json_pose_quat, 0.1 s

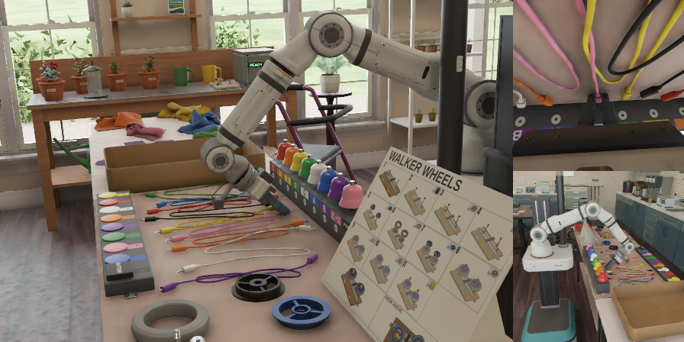R 162 463 816, 11 -71 -70, 99 16 0, 11. Base. Camera -1252 827 1302, 95 -20 -26, -22 -97 -4
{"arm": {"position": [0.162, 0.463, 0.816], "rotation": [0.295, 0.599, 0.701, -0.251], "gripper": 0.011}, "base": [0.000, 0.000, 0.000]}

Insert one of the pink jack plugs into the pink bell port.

{"arm": {"rotation": [0.293, 0.600, 0.702, -0.249], "gripper": 0.000}}
